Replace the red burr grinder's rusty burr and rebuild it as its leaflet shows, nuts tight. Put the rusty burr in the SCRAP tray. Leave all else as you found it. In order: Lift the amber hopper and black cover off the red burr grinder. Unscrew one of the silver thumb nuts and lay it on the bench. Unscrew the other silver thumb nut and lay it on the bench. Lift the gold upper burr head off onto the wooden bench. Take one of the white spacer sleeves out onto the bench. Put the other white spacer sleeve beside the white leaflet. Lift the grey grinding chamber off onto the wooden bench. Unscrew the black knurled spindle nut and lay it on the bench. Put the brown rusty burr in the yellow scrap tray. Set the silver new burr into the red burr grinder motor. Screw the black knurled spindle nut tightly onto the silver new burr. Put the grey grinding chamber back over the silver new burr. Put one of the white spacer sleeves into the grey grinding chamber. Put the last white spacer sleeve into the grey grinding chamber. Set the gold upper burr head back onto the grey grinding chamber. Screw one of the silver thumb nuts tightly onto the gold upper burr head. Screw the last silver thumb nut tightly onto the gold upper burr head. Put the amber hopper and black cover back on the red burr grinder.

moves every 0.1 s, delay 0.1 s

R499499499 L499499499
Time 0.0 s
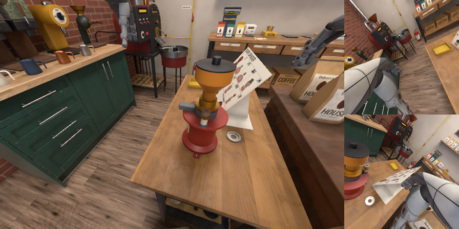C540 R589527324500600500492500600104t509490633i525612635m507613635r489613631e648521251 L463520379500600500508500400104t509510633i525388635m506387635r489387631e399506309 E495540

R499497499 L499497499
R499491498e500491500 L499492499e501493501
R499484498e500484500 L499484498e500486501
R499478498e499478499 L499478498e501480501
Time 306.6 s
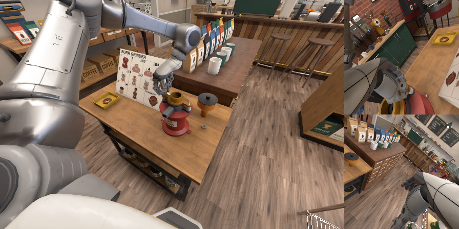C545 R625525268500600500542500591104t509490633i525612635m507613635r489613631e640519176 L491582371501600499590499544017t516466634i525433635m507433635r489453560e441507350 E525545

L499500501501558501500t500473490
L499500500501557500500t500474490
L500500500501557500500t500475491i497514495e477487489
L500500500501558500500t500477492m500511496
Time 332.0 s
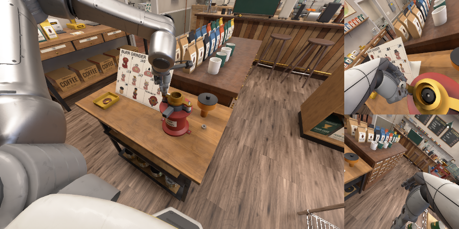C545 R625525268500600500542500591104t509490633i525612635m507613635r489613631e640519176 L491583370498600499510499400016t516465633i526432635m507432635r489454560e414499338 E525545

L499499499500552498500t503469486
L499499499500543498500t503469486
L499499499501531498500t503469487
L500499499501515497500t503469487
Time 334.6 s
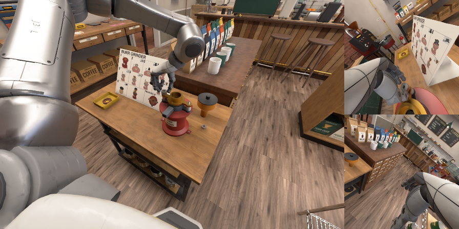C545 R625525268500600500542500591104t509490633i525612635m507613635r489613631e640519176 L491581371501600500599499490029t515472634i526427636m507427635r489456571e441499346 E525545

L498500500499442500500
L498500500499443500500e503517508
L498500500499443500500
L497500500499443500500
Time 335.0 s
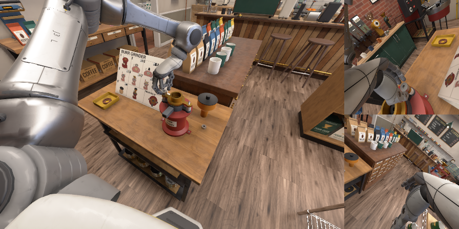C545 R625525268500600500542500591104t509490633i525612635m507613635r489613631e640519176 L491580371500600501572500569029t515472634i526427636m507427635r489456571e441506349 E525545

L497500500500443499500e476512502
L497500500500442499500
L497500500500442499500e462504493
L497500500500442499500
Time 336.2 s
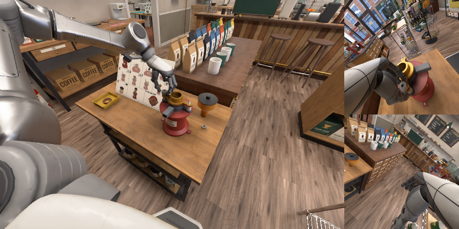C545 R625524268500600500542500591104t509490633i525612635m507613635r489613631e640519176 L491582371499600500403500525029t515472634i526427636m507427635r489456571e400508334 E525545

hold
Lt500498500i500501500
Lt501495500i500505500m500504500
Lt501494500i500506500m500505500
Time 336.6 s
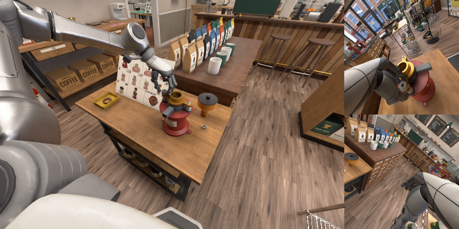C545 R625524268500600500542500591104t509490633i525612635m507613635r489613631e640519176 L490582371500600500403500524027t515471634i526428636m507427635r489456571e399509334 E525545

Lt501495500i500506500m500505500
Lt501495500i500500499m501500500
Lt501491497i499506498m500504498
Lt502478492i498512496m499510495r500500497
Lt504468486i497519494m499517493
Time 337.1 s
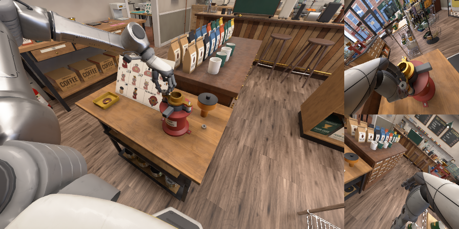C545 R625524268500600500542500591104t509490633i525612635m507613635r489613631e640519176 L490582371500600500403500524019t516466635i526431635m507430635r489456571e399509334 E525545

Lt504467485i497519493r500500497
L499499499500509500500t503468486i497519493m499516493r500500497
L499499499501521501500t503468486m499516493r500500497
L500499499501535501500t503468486r500500497
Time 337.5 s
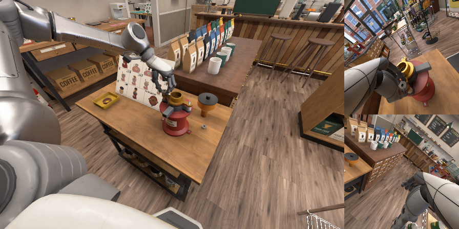C545 R625524268500600500542500591104t509490633i525612635m507613635r489613631e640519176 L490582371500600500406500534016t516464634i526432635m506432635r489456567e401510336 E525545

L501499499500547500500t503468486r500499497
L501499499499553500500t503468486r500499497
L501499499500555501500t503468485r500499497e549504524
L500500498501555501500t503468485
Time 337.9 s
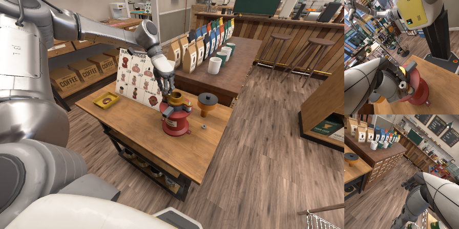C545 R625524268500600500542500591104t509490633i525612635m507613635r489613631e640519176 L491582371501600500450501587016t516464634i526432635m506433635r489455563e418513346 E525545

L500499498501555502500t503468485r500499498
L500499499501555502500t503467485e546497511
L500499499501555501500t503467485m500514493r499499499
L500499498501554501500t503467485
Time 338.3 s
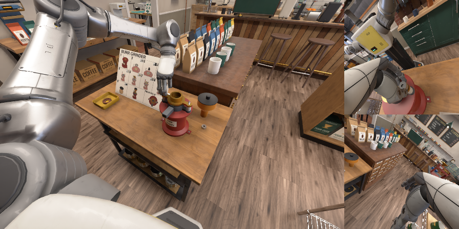C545 R625525268500600500542500591104t509490633i525612635m507613635r489613631e640519176 L491583371501600500521500598016t516465634i526433635m506433635r489454560e431513350 E525545

L500499498501554501500t503467485r500499500e528486499
L499499499501555501500t503466486e525475493
L499499498501555501500t503467486
L499499498501554501500t503467486
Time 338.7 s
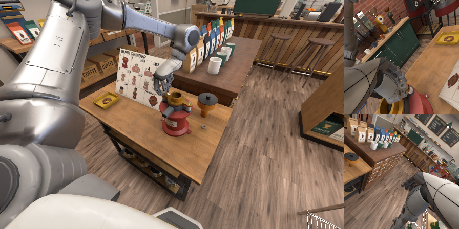C545 R625525268500600500542500591104t509490633i525612635m507613635r489613631e640519176 L491583371501600499591499541016t516465634i526433635m506433635r489453560e442505349 E525545

L499499499501554500500t503466485m500514494e496483491
L499499499501547500500t503467486
L499499499501537500500t503467486
L499499500501523500500t503467485
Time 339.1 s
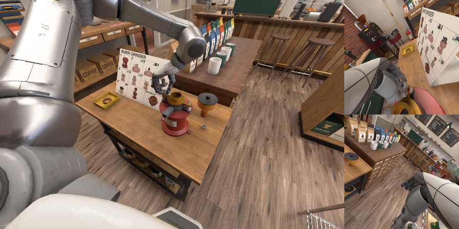C545 R625524268500600500542500591104t509490633i525612635m507613635r489613631e640519176 L491583370500600499595500469016t516465634i526433635m507433635r489453560e439499346 E525545

Lt503467485
L499499500t503467485
Lt503467485
Lt503467485
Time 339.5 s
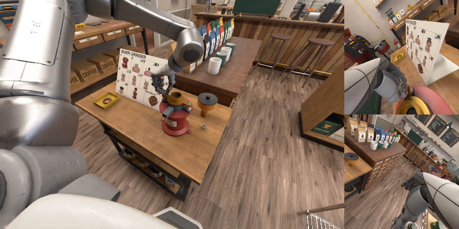C545 R625525268500600500542500591104t509490633i525612635m507613635r489613631e640519176 L491583370499600500590500457016t516465634i526433635m507433635r489453560e438498345 E525545

L499499500500506499500t503467485
L499499500500515499500t503467485
L499499500500522499500t503467485
L499499499500527499500t503467485
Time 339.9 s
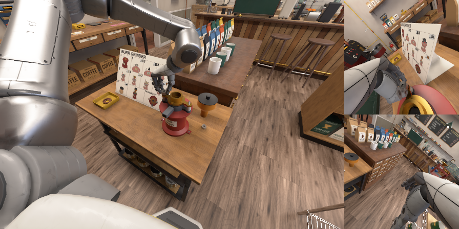C545 R625525268500600500542500591104t509490633i525612635m507613635r489613631e640519176 L491583370500600499583500444016t516465634i526432635m506433635r489453560e436498345 E525545

L499499499501527500500t503467485e482496494
L499499500501523500500t503467485
L499499500500515499500t503467485
Lt503467486
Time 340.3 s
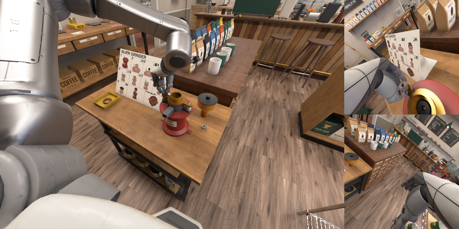C545 R625525268500600500542500591104t509490633i525612635m507613635r489613631e640519177 L491583370499600500557500418016t516465634i526431635m506433635r489453560e428497342 E525545

Lt502467486i496520493
Lt502467486m500513494
Lt502467486
L500499501500506499500t502467486
L500499501500514499500t502467486
